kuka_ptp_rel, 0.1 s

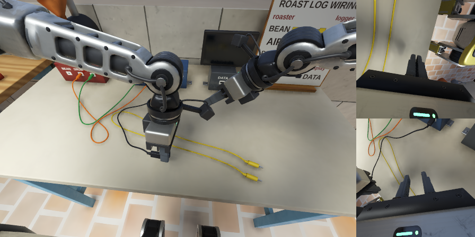R joints 119 42 -125 118 -80 32 20, 435 -60 129, 26 53 -81, 78 -61 -15, 30. L joints 101 25 -107 119 -71 76 -8, 279 55 71, -26 2 -97, -96 10 26, 3. Torso joints 395. Base. Head 5 50. Camera 117 7 414, 64 6 -77, 10 -100 0

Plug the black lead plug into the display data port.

L: PTP_REL {A1 -0.48, A2 0.91, A3 0.15, A4 -2.28, A5 1.74, A6 0.53, A7 0.29}
L: GRIP(0.0)
